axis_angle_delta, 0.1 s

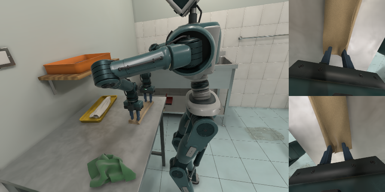R 327 -134 849, 0 1 -100, 99 -14 0, 32. L 354 107 850, 1 0 -100, -99 13 -1, 32. Base. Camera 66 767 1330, 28 -86 -42, -96 -26 -10

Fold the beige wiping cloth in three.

right position: 0.4 -0.1 2.0; rotation: -0.54 0.84 -0.01 0.2
left position: 0.5 -0.1 2.1; rotation: -0.04 0.88 -0.48 0.2
